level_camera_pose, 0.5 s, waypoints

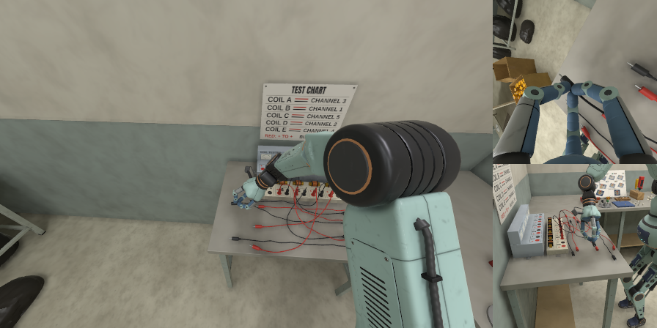R -28 579 418, -56 83 3, 83 56 -4, 4, tips 0 -16 147, 7 -1 142, -7 0 143. Base. Camera 691, 0 66 75, 100 0 0
R493645355444583503583556496004t500500500i500500500m500500500 B500500500

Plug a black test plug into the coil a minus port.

R510636365503600501600497503005t500502500i486499492m515497491
